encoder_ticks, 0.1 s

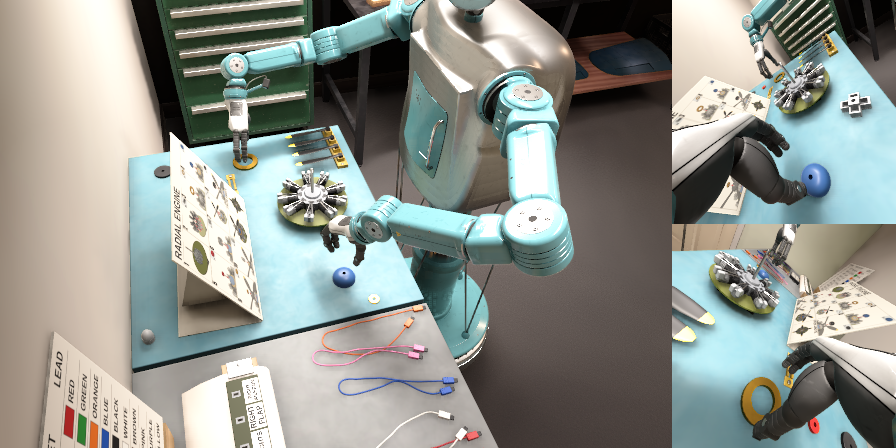R joints 54 36 -41 62 87 -76 -69, 550 -263 57, 0 2 -100, 24 97 2, 84, tips 15 -3 125, 21 96 125, 4 96 126. L joints 93 70 -113 123 79 -32 -7, 391 224 93, 0 0 -100, -51 86 0, 51, tips 15 -14 125, 21 -80 126, 5 -80 125. Torso joints 336. Base. Camera 627 930 962, -20 -66 -72, -96 27 2
2665,2460,1581,2757,3039,1184,1265,84,15,-3,125,21,96,125,4,96,126,3104,2850,760,3442,2944,1683,1969,51,15,-14,125,21,-80,126,5,-80,125,336,0,0,2048

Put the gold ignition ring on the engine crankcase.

2664,2458,1580,2751,3036,1188,1261,85,15,-3,125,21,97,126,4,96,126,3104,2849,760,3442,2944,1683,1969,51,15,-14,125,21,-80,126,5,-80,125,336,0,0,2048
